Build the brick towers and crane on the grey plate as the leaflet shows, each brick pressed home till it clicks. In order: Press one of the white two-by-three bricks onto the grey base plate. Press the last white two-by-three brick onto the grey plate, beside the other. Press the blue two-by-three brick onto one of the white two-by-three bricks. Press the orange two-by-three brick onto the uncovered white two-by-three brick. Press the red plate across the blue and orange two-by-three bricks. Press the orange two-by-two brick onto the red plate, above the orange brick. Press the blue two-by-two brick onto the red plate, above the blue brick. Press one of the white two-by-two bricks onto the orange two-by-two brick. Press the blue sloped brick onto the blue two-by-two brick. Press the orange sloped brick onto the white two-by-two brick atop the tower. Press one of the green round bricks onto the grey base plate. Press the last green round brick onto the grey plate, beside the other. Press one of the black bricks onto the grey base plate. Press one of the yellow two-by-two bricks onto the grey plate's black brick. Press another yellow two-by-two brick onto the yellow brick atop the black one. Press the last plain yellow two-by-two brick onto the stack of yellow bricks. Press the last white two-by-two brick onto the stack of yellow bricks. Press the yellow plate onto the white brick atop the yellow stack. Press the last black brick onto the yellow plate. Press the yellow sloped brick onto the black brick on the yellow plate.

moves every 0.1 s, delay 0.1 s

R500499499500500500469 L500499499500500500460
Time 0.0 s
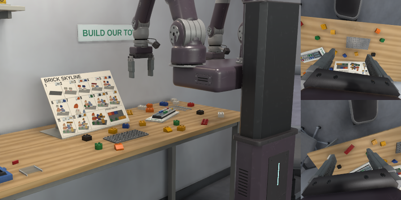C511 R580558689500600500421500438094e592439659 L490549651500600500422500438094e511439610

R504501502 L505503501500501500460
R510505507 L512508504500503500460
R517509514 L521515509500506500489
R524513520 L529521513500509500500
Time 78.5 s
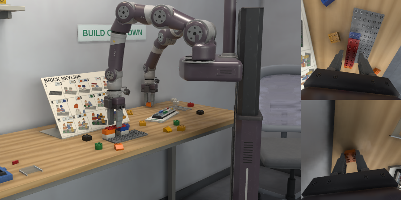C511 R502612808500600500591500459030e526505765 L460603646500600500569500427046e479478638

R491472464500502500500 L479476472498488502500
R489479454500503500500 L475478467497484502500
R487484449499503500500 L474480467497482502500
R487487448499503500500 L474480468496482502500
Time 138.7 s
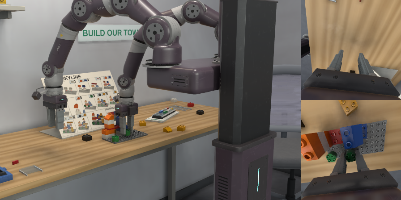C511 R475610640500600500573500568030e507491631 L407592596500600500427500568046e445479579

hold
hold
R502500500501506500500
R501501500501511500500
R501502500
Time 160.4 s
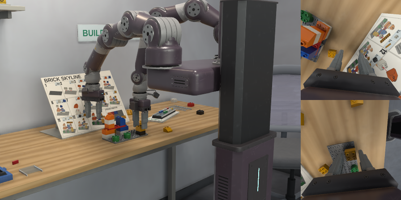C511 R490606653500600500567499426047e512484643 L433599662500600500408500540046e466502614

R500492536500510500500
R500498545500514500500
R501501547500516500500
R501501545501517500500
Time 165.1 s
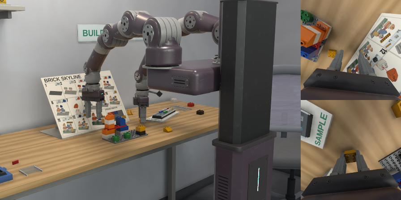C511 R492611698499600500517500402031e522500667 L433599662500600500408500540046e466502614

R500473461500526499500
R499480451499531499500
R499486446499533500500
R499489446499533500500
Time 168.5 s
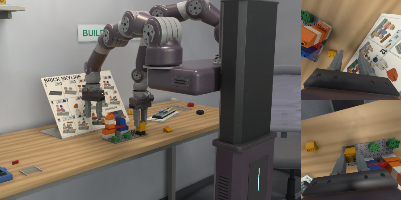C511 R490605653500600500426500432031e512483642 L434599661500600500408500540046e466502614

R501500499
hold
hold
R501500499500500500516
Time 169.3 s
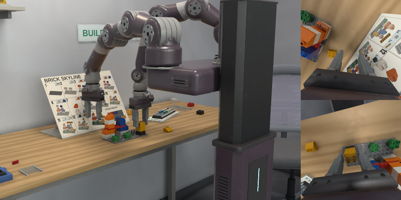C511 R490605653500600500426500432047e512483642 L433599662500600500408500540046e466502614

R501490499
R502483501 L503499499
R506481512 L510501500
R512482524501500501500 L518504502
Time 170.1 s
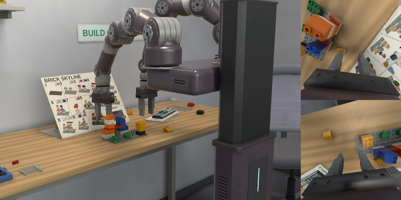C511 R498595670498600501426499433047e520474651 L447603664500600500408500540046e472500617

R522494546503500501500 L524505502
R521494546503501501500 L516503501
R522495546503501502500 L508501500
R522497546
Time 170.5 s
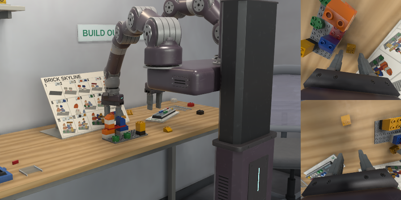C511 R508593690495600505425500433047e529473663 L456605665500600500408500540046e478499619

R521499546503500501500
R522500547503500502500
R522503546503501502500
R521505545503501501500
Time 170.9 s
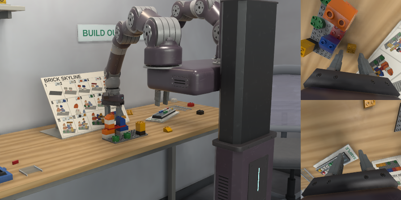C511 R517593711492599507425499434047e539476673 L456605665500600500408500540046e478499619

R521508545503500501500
R521510545503500502500
R520512542
R518513538503501501500
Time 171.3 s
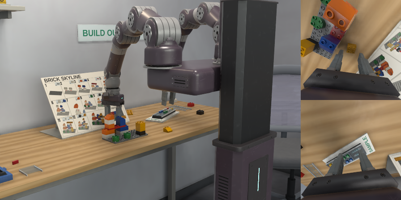C511 R526596728490599510425499434047e548485682 L456605665500600500408500540046e478499619

R515512533
R512510526502500501500
R509508518
R506505512
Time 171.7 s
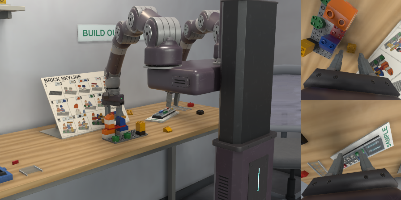C511 R533602743489599512425500434047e554497688 L456605665500600500408500540046e478499619

R503502505
hold
R500499499501500500500
hold
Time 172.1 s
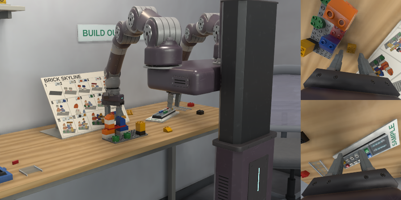C511 R535604746489599513425500434047e555501689 L456605665500600500408500540046e478499619

hold
hold
R500499498
hold
R499498498
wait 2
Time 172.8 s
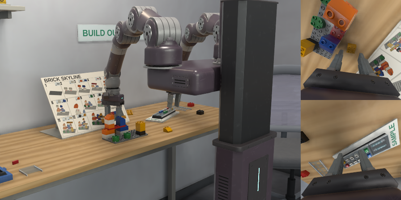C511 R534604746489599513425500434047e555501689 L456605665500600500408500540046e478499619

hold
L499505497
L498512495
L498516496500501500500
L499517497
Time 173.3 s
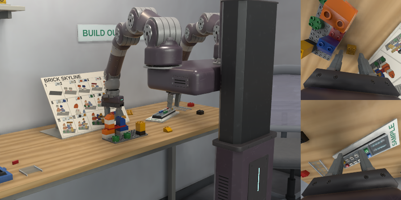C511 R534604746489599513425500434047e555501689 L455608664500600500408500540046e477502619

L500516497
L500512498
L500509499
L500506499
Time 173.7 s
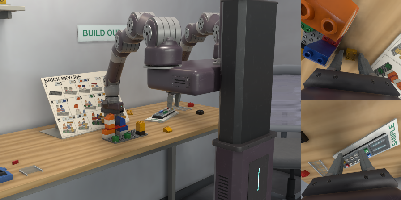C511 R534604746489599513425500434047e555501689 L455614664500600499409500541046e477508619

hold
L500500499
hold
L500499498500500500460
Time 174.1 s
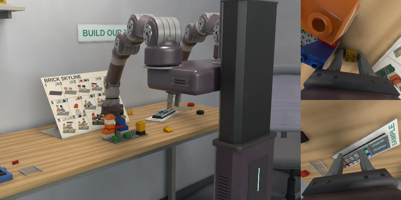C511 R534604746489599513425500434047e555501689 L455617664500600500409500541046e477511619

L500499498500500500460
L500499498501500500460
hold
L501499499500500500500
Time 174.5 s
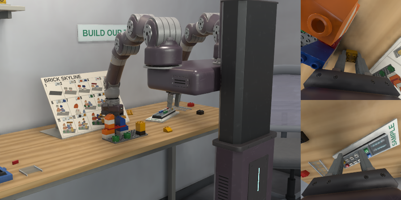C511 R534604746489599513425500434047e555501689 L455617664500600500409500541030e477510619

hold
L500499499
hold
hold
L500490498
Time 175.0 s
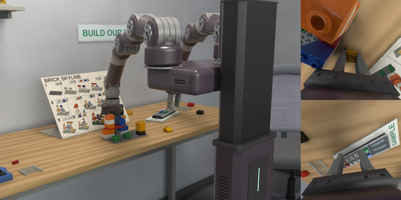C511 R534604746489599513425500434047e555501689 L455617664500600500409500541030e477510619

L500480498500501500500
L501468498500503500500
L502459498500506500500
L505451497500508500500
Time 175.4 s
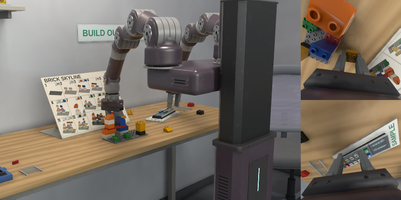C511 R534604746489599513425500434047e555501689 L455609664500600500410500543030e477502619

L510449495499509499500
L519452491499510499500
L528461488499511500500
L539480484499511500500
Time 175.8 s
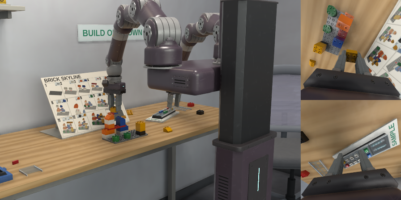C511 R534604746489599513425500434047e555501689 L460588662500600501416499555030e481481617

L546499482499511499500
L545513482499510499500
L541519483500509499500
L533522486500508499500
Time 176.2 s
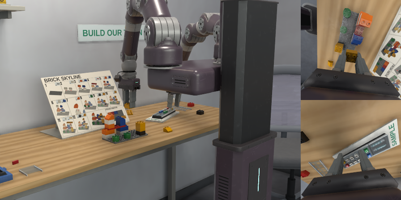C511 R534604746489599513425500434047e555501689 L478586655500600500426500567030e491473615

L523522490500506500500
L512519494
L504514498501501500500
L501508499
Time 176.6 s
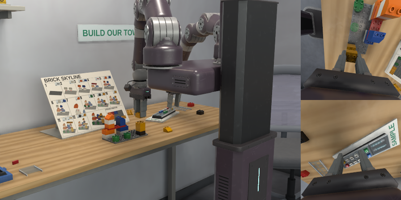C511 R534604746489599513425500434047e555501689 L488595651500600500432500573030e496477617

hold
hold
hold
L499501497
L498503497500499499500
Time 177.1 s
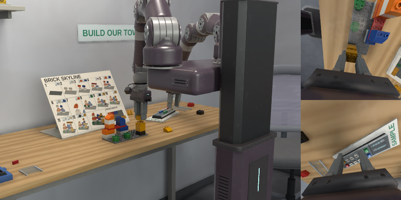C511 R534604746489599513425500434047e555501689 L488597651500600500432500574030e496479618

L499503498
L500502499500499500500
L501502500
L501502500
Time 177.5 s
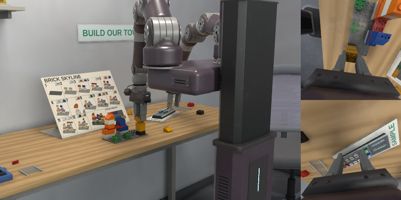C511 R534604746489599513425500434047e555501689 L488599651500600500431500573030e496480618

L500503499
L500504498
L500505498
L500507498
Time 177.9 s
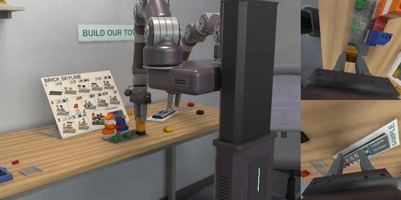C511 R534604746489599513425500434047e555501689 L488600651500600500431500573030e496481618

L500508498
R500499499 L500507498
L500504498
L500501498
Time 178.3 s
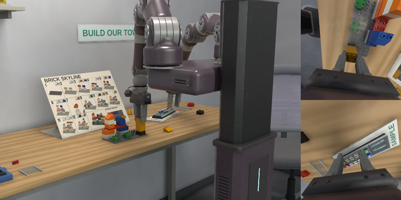C511 R534604746489599513425500434047e555501689 L488601651500600500431500573030e496482619

L500500498
hold
hold
L500500498500500500516
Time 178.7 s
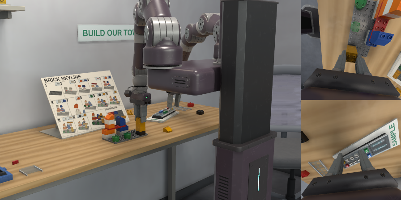C511 R534604746489599513425500434047e555501689 L488601651500600500431500573030e496482618

hold
hold
hold
R500495499 L500494500
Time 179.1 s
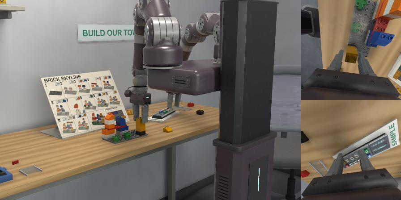C511 R534604746489599513425500434047e555501689 L488601651500600500431500573046e496482618

R500490498 L500487499
R500487498 L498482500500497500500
R500488498 L495479503500492500500
R500491499 L493481506500485500500
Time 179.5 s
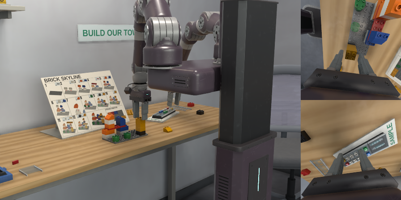C511 R534601746489599513425500434047e555498688 L488596652500600500430500571046e496478617

L492487508500477500500
L492491508500472500500
L491491508500470500500
L492492506500471500500
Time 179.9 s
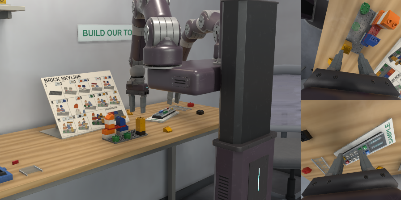C511 R534599746489599513425500434047e555496688 L485590655500600500411500546046e494475617

L493493505500474500500
L493493506501478500500
L494494505500481500500
L495495504500485500500
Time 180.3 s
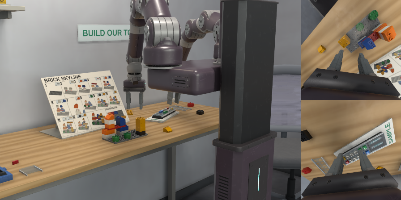C511 R534599746489599513425500434047e555496688 L481587659500600500400500507046e493474617

L496496503500490500500
L498497501500494500500
hold
hold
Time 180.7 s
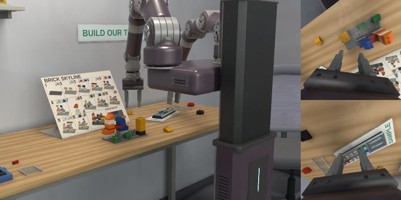C511 R534599746489599513425500434047e555496688 L479586660500600500400500490046e492475617

hold
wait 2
B503496500
B509490500
B516483500
